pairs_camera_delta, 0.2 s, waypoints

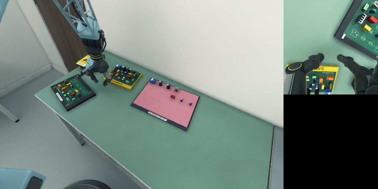R -247 -78 856, -11 63 77, -92 -35 15, 35, tips 0 -31 176, 30 125 157, 0 28 178, -30 122 160. Camera 674, 1 -66 -75

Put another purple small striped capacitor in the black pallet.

position x=+72 y=+11 z=-9 rotation rx=-0.1 ry=+12.5 rz=+14.3 grip=+1 index index_x=+0 index_y=+0 index_z=+1 middle middle_x=+0 middle_y=+0 middle_z=+0 ring ring_x=+0 ring_y=+5 ring_z=-5
